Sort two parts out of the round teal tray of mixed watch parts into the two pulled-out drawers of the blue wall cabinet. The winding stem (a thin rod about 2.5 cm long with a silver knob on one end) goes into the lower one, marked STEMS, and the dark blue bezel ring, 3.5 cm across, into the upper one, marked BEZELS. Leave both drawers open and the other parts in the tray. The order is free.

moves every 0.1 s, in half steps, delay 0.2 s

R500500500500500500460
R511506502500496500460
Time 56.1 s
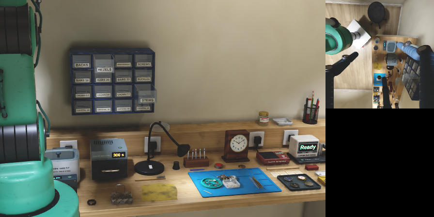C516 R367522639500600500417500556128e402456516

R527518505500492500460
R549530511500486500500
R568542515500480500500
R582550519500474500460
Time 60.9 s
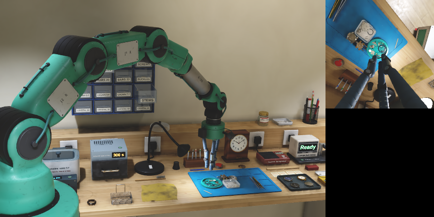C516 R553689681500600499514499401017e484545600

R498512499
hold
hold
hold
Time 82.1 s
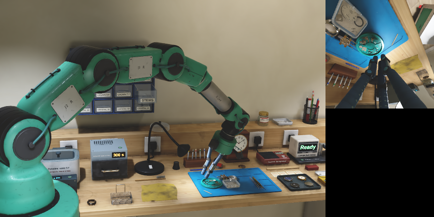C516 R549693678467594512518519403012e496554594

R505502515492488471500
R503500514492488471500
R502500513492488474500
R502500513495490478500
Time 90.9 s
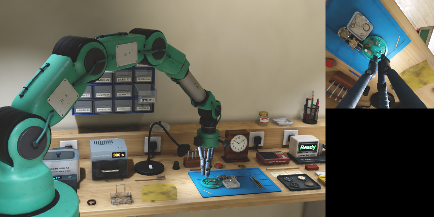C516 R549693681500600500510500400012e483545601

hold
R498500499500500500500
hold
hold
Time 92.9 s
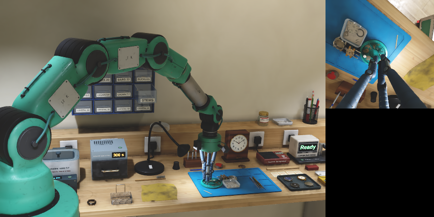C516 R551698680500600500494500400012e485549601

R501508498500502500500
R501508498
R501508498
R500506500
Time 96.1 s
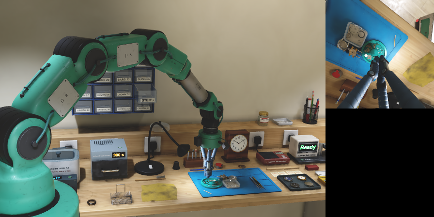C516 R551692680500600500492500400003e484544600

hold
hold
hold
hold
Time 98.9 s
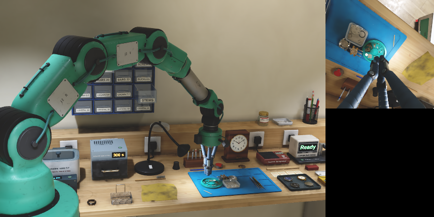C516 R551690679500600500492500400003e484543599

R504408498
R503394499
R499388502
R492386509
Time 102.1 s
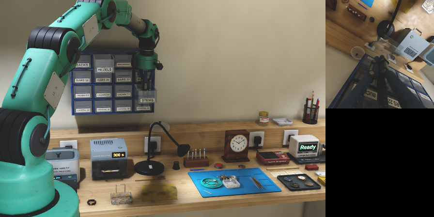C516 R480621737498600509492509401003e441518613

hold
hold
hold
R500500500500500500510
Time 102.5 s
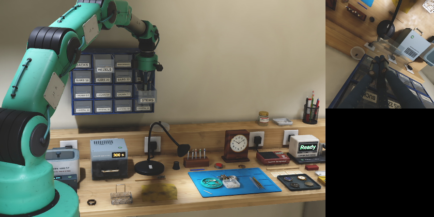C516 R480622738498600509492509401003e441518613

R500498500500500500509
hold
R500500500
hold
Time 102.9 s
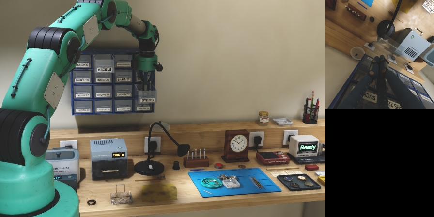C516 R480622738498600509492508401003e442518614

hold
hold
hold
hold
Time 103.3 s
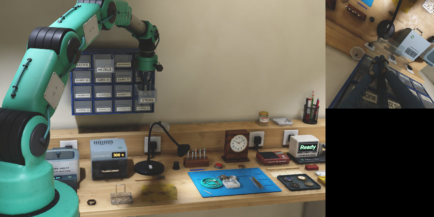C516 R480622738498600509492508401011e442518614

hold
R500496500
R499482497
R500464496
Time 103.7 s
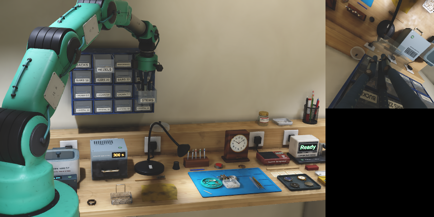C516 R480622738498600509492508401015e442518614

R501438494
R502422492
R502404489
R506394483500500500540
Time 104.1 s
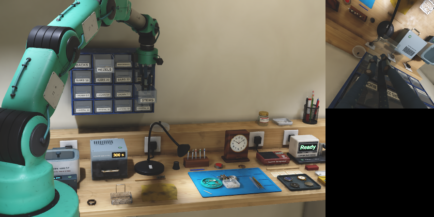C516 R480611737498600509492509401015e441514611

R516400463500500500540
R525416443499500502540
R530436432499500502540
R532456433498500499540
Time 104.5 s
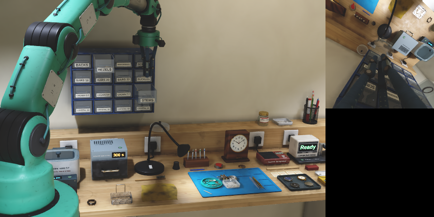C516 R482592731499600509492509401015e441506606

R526474446497500501540
R519482460497498501540
R510490480498500499540
R503496495500500500536
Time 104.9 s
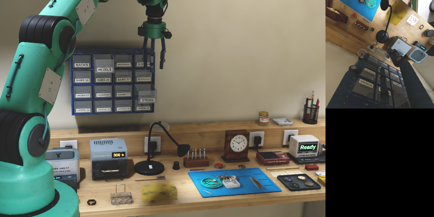C516 R489583717498600509492509401092e442494593

hold
hold
hold
hold
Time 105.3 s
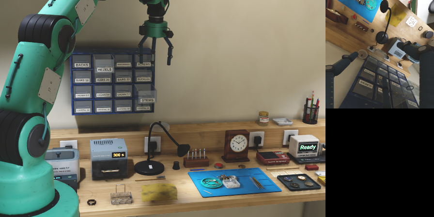C516 R489582716498600509492509401128e442494593

hold
hold
hold
hold
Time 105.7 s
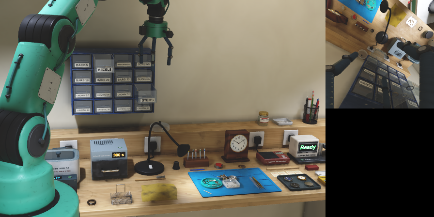C516 R489582716498600509492509401128e442494593

hold
hold
hold
hold
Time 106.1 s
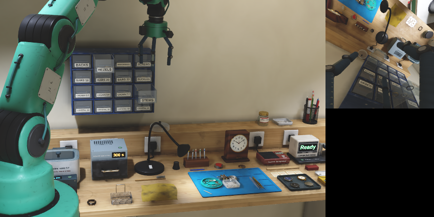C516 R489582716498600509492509401128e442494593

hold
hold
hold
hold
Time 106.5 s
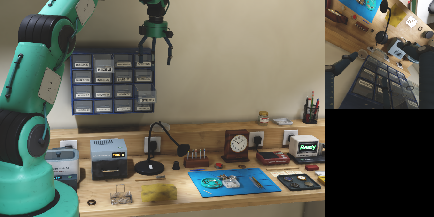C516 R489582716498600509492509401128e442494593

hold
hold
hold
hold
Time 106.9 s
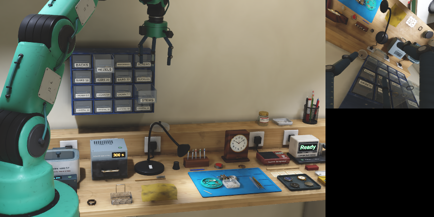C516 R489582716498600509492509401128e442494593

done
